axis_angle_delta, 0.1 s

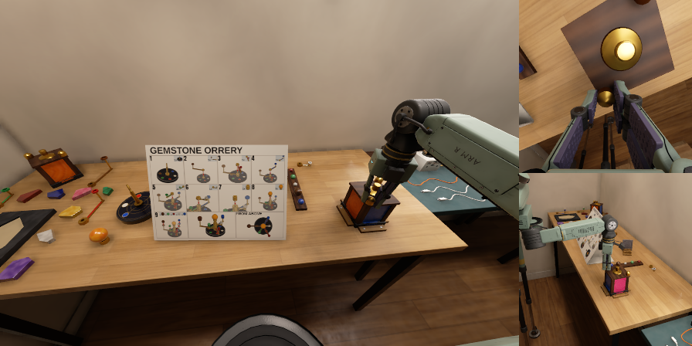R 632 -287 138, 0 0 -100, -27 -96 0, 22. Base. Camera 242 9 516, 78 8 -62, 10 -99 0

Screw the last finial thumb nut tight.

position: 0.0 0.0 0.0; rotation: -0.02 0.00 -1.00 28.0; gripper: 1.9
base: 0.0 0.0 0.0
